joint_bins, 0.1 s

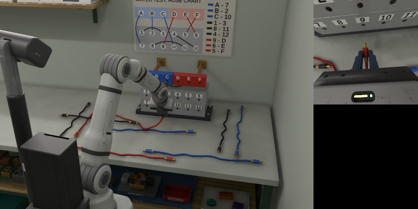R joints 10 22 107 24 22 -36, 667 -77 912, 53 6 -85, 11 -99 0, 15. Torso joints 377. Base. Camera -847 -581 1739, 85 30 -44, 33 -94 -1

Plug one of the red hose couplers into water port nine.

127 131 122 124 130 133 1 128 128 128 128
